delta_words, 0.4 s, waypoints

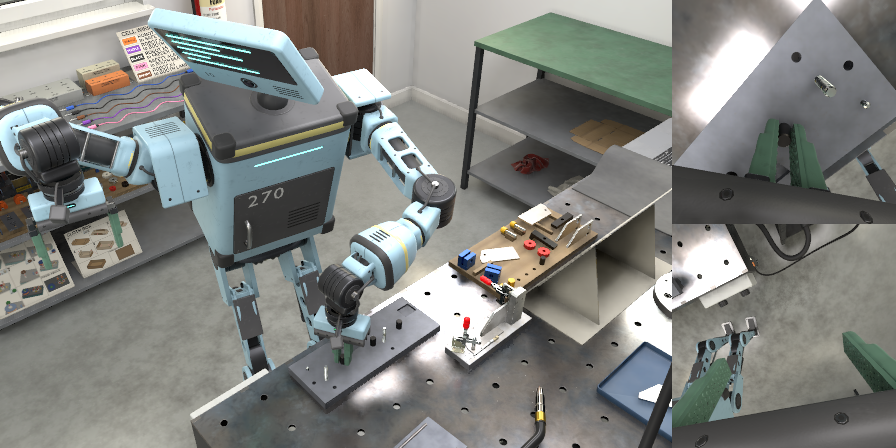R -451 700 884, 0 100 0, -88 0 -48, 110. L -5 1083 975, 1 100 -1, -94 1 35, 12. Base. Camera 1125, -1 59 80, 100 2 0

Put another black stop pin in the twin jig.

L down 6 tipaway 0 close 12 B500500500
